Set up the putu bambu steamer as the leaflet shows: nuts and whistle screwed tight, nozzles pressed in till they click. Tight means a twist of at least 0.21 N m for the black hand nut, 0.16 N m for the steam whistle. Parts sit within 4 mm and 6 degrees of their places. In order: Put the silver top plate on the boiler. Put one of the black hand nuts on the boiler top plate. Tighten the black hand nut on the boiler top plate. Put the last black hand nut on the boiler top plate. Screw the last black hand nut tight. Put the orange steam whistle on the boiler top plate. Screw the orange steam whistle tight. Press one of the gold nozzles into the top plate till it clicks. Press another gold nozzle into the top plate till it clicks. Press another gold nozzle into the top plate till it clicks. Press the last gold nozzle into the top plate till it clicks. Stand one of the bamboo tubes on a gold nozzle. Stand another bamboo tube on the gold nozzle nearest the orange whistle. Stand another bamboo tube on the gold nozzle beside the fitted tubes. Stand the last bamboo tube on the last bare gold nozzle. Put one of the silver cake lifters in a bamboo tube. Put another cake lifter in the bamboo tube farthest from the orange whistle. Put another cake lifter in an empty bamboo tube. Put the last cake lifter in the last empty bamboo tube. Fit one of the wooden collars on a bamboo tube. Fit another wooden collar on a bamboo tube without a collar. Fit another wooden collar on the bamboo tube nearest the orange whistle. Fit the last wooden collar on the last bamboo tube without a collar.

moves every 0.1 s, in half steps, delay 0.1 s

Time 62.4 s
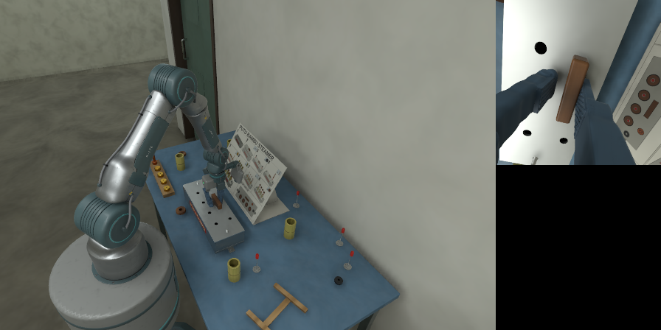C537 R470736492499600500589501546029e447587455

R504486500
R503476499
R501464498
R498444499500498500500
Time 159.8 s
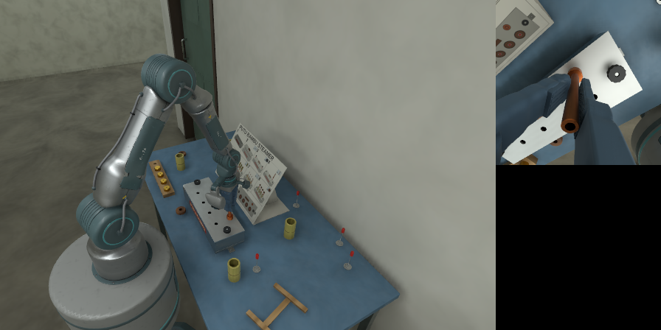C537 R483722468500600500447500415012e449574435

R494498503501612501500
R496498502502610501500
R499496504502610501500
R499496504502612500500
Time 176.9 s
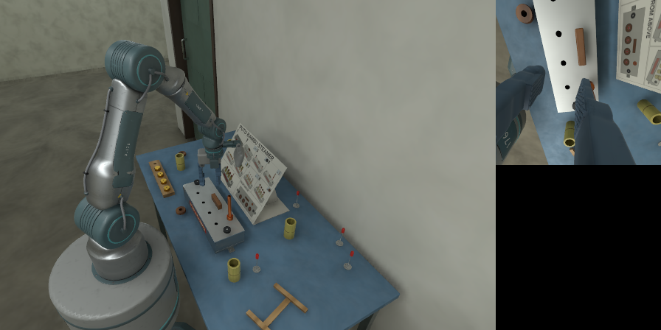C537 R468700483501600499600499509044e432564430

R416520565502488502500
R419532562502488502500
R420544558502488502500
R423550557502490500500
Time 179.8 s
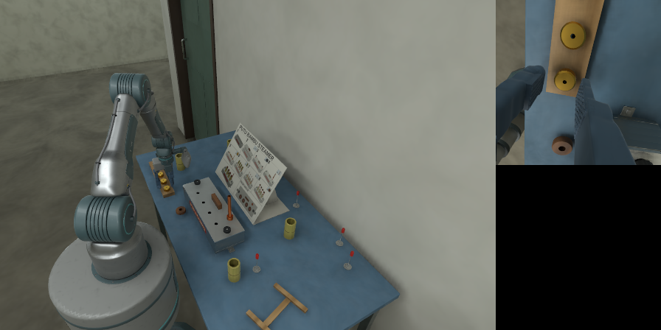C537 R409746531500600499593501537044e408601478

R497512497
R495506496
R495502496
hold
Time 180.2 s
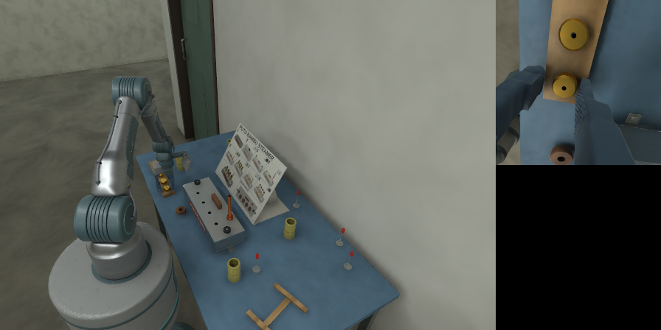C537 R409750531500600500593500537044e408604480

hold
R499496497500500500460
R499496497500500500460
R498496499500500500460
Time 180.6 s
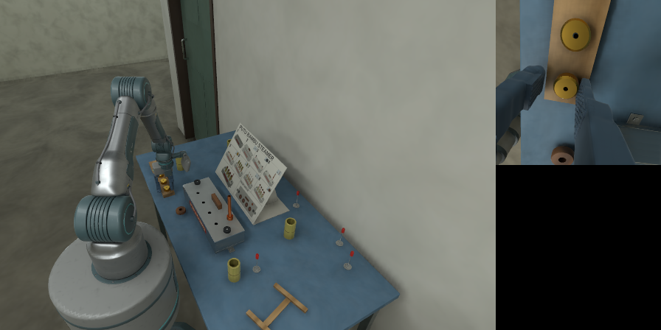C537 R409750531500600500593500537041e408604480

R498498499500500500468
R499496497
R499490497
R499480497
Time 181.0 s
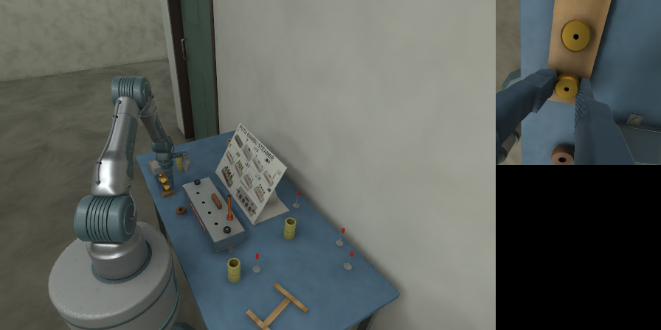C537 R408750531500600500593500537030e407604480

R499462497
R499450497
R500450496
R500462496
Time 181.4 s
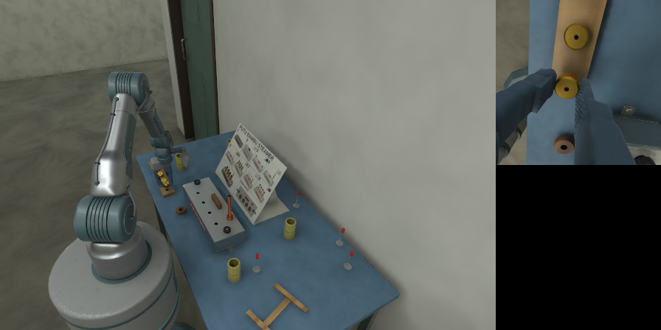C537 R408742531500600500593500537030e407599477

R501480498
hold
hold
R499496497
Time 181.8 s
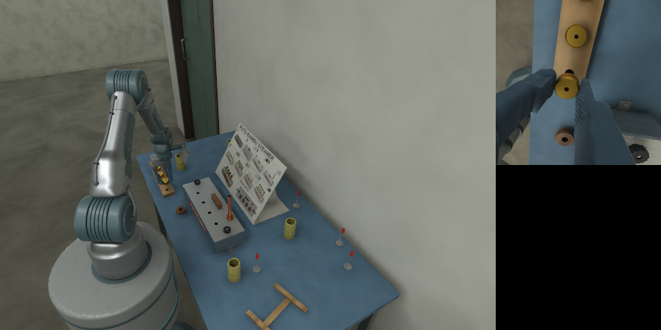C537 R409739531500600500593500537030e407596475

hold
hold
R499496497
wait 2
R500482496
R503466493500498500500
R512442481500494500500
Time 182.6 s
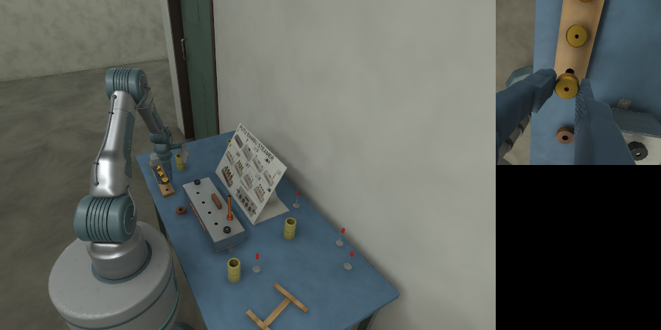C537 R409737531500600500593500538030e407595474

R526426469500488500500
R542426453500480500500
R554440439500474500500
R563464429498470499500
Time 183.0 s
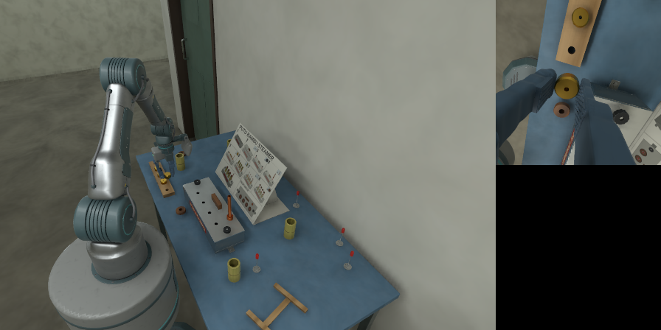C537 R415723523500600501588500548030e410584465

R570484423498468499500
R572496421498466499500
R572498419498466499500
R572498420498466499500
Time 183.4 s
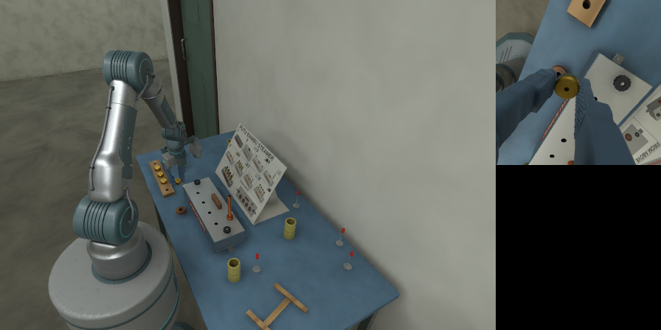C537 R431720507500600500573500568030e418577456

R573498420499466499500
R571496420499466499500
R571498419499466498500
R572498421499466498500
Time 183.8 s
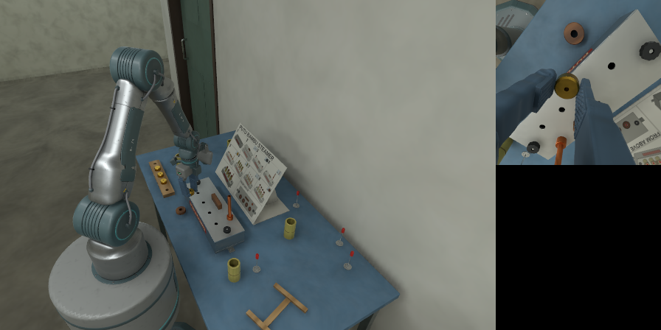C537 R446720491500600500554500584030e427573448

R571500420499466498500
R571506423499468498500
R568516425499470498500
R558532436499474498500
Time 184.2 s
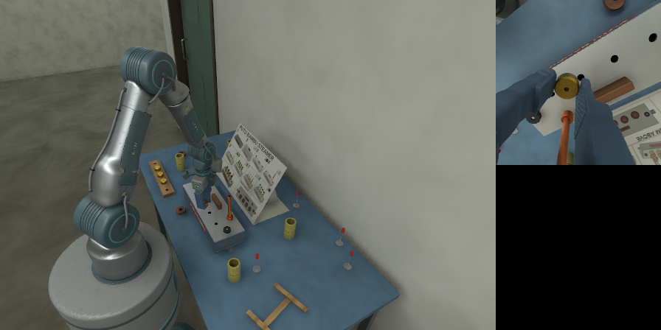C537 R461721475499600501531500595030e437571440

R544540451498480499500
R528534470498486499500
R513520485
R502508491
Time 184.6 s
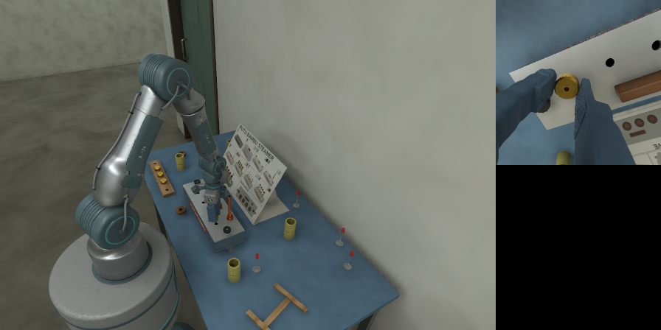C537 R470729466499600500518500598030e446575439

hold
hold
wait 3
R500498500
hold
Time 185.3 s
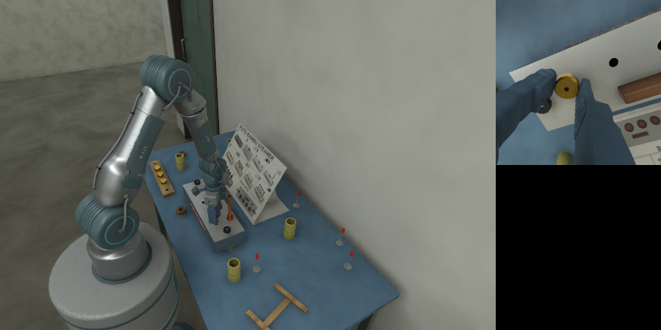C537 R470729465500600500518500598030e448576440

hold
hold
R499500496
R500504498
R500508498
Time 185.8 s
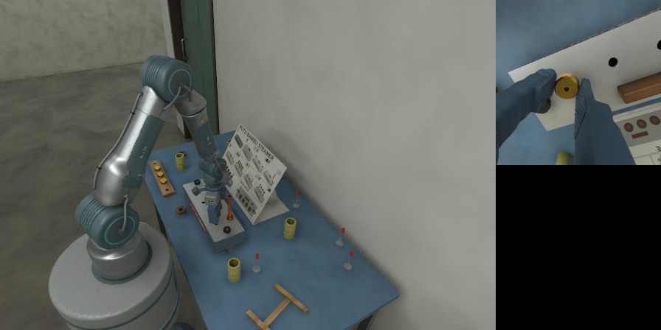C537 R470730466500600500518500598030e448576440

R500510500
R500508498
R500504498
R500504498
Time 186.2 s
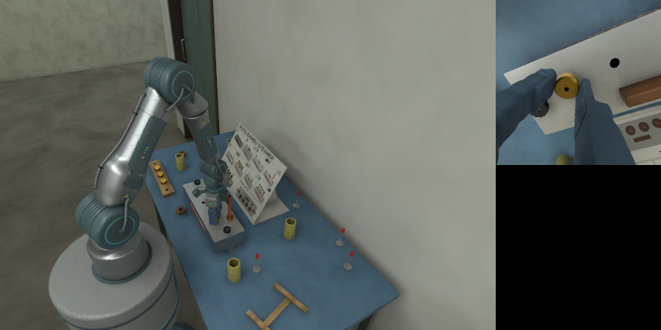C537 R470732466500600500518500598030e449578442

R500508498
R500510498
R500512498
R497514496
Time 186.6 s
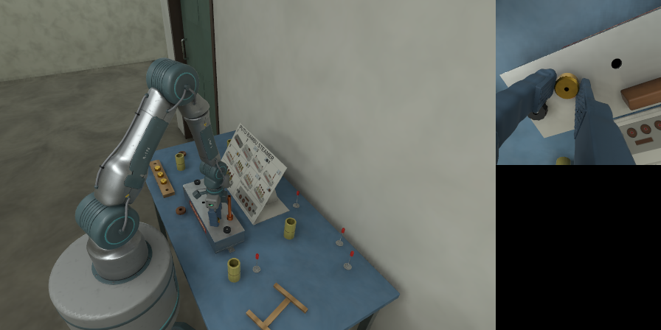C537 R470734466500600500518500598030e450579443

R497516496
R498516498
R498518498
hold
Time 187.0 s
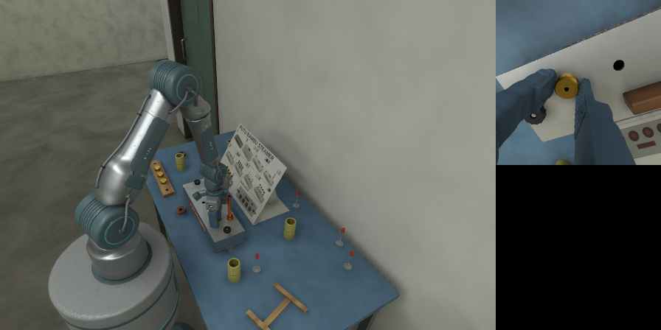C537 R470736466500600499518501598030e451581444

hold
R498506498
R498500498
R498496498
R498494498
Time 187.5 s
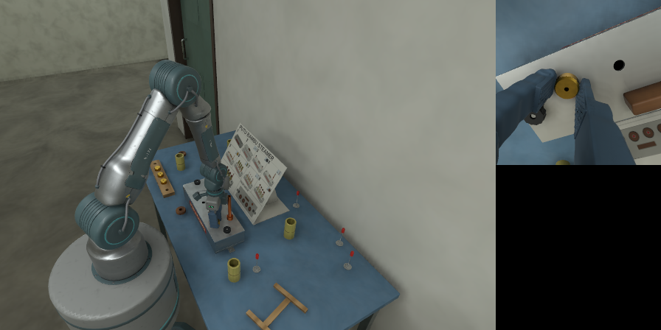C537 R470736466500600500518500598030e451581444

hold
hold
R498494498500500500510
R498494498500500500508
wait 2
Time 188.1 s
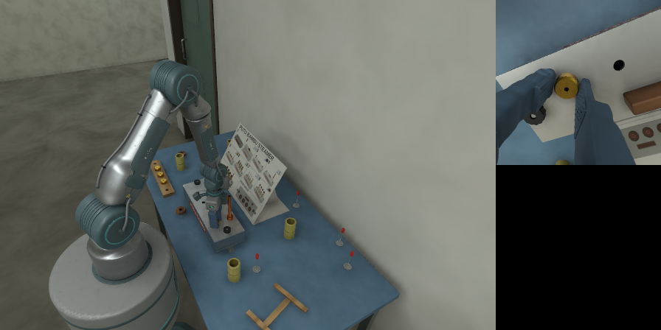C537 R470736466500600500518500598038e451580444

hold
hold
R500496498
R500492500
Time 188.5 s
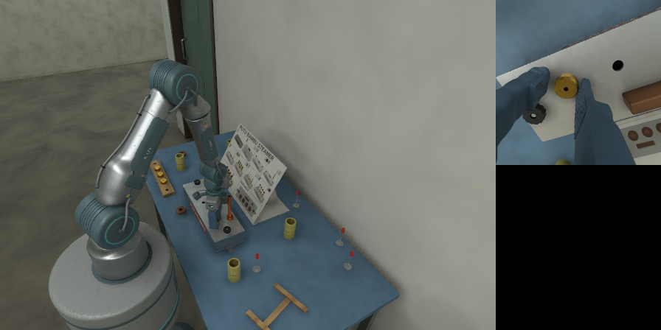C537 R470736466500600500518500598038e451580444

R500484502
R500476500
R494462503
R485448507500502500500
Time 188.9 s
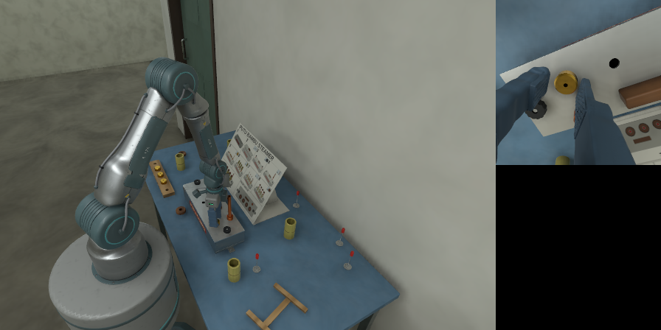C537 R470732467500600500518500598038e450578443

R464450515500508500506
R444464527500516500500
R425480541500520500500
R412492553500524502500
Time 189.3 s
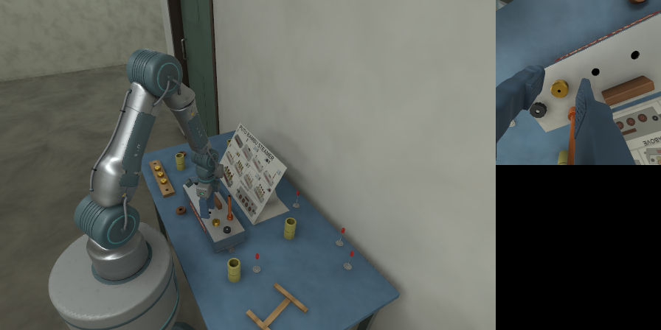C537 R462723471501600500526500596044e440572439

R407498561501526502500
R408498566501528502500
R411498568503528501500
R412498572503528501500
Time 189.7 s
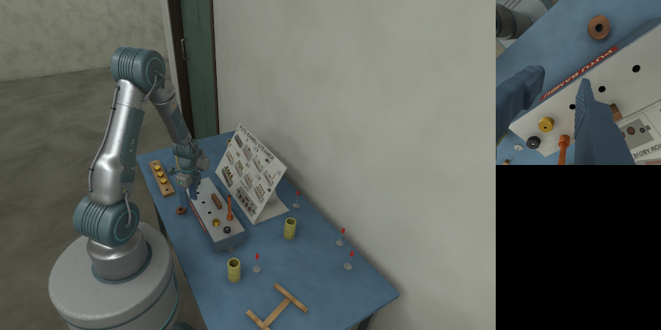C537 R442723485501600499545500589044e428572446

R416498576501528502500
R422498580502528503500
R426498584502528503500
R431498587501528502500
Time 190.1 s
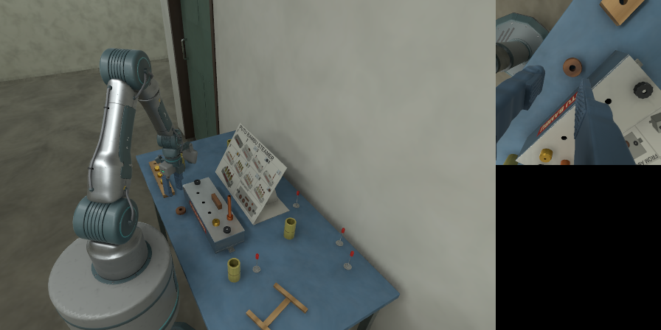C537 R425723502501600500562500578044e418575454

R433498591501526502500
R436500593501526501500
R443508593501528501500
R449522594502526501500
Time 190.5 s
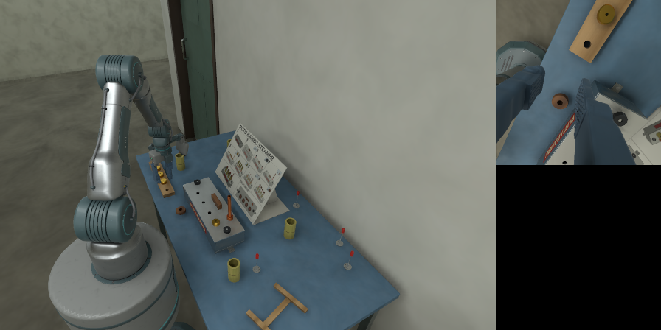C537 R411723522501600499577500564044e409582463

R456538588502524501500
R463550579502520501500
R472546561503516502500
R484532539504510500500
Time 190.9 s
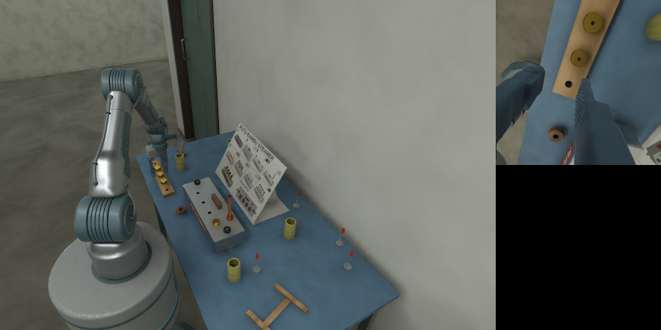C537 R402733540500600499586500550044e404596475

R495514518
R497504505502502501500
hold
hold
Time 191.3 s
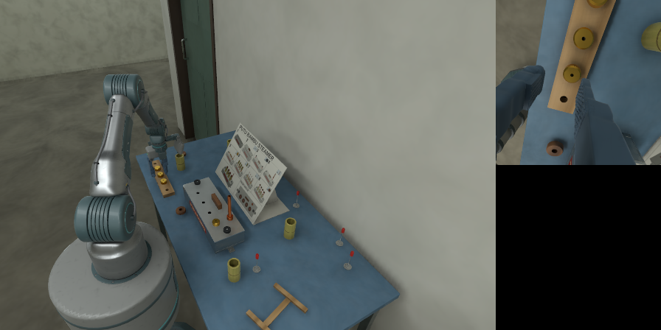C537 R401736544500600500588500547044e403601479

hold
R501498498
R504500500
R507506499
R509516500
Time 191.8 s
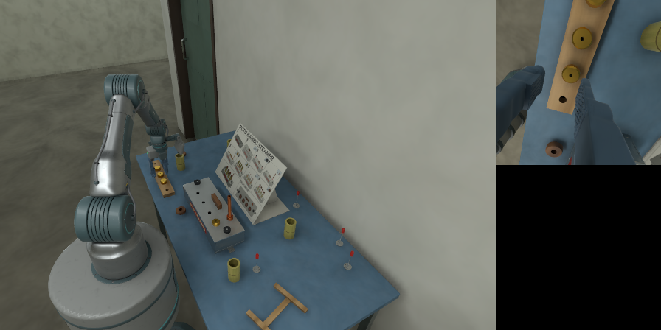C537 R401737544500600500588500547044e403602479

R506530501
R502540501
R500542500
R499536497
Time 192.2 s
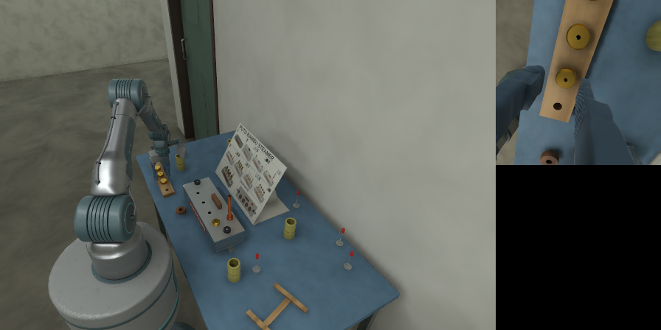C537 R402744545500600500588500547044e404606481

R500524496
R499512497
R496506495
R494504494
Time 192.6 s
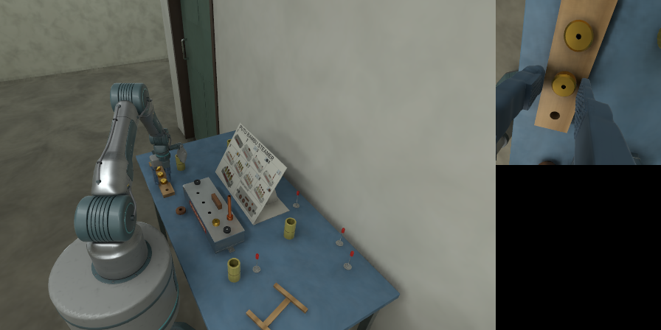C537 R402749545500600500588500547044e404611484

hold
R497498496
R499496497501500498460
R499496497501500498460
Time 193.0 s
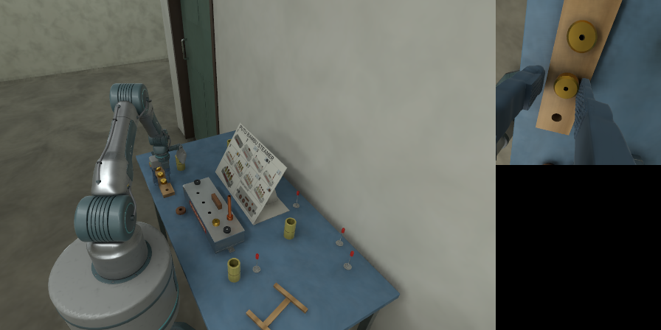C537 R402750544500600500588500547044e404611484

R499496497500500500460
R499498497500500500460
hold
hold
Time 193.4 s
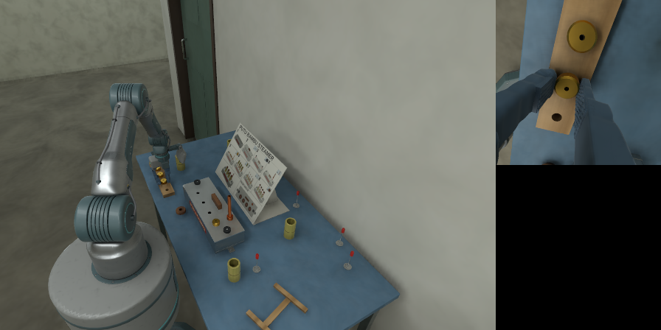C537 R402750544500600500588500547030e403611484

R499496497
R499490497
R499480497
R499462497
R499448497
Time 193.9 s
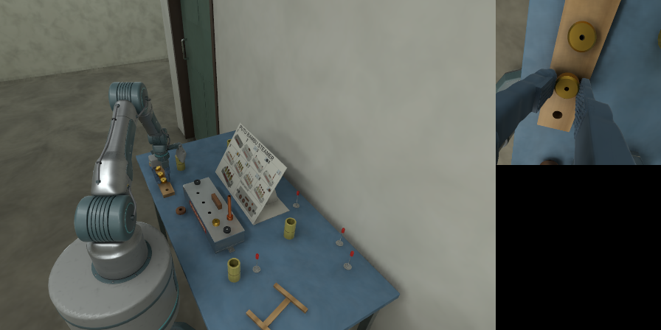C537 R402748544500600500588500547030e403610483

R499450497
R499462497
R498480499
R498490499
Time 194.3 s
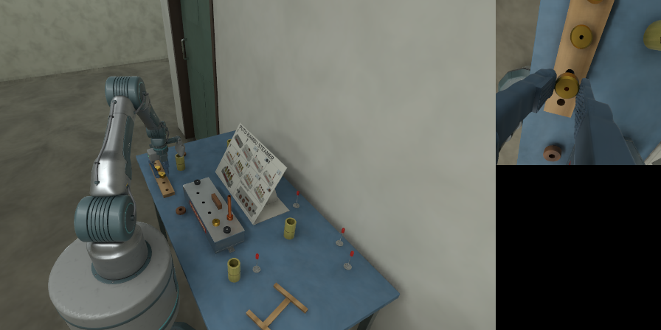C537 R402739544500600500588499547030e403604480

hold
hold
R502484496
R504470493
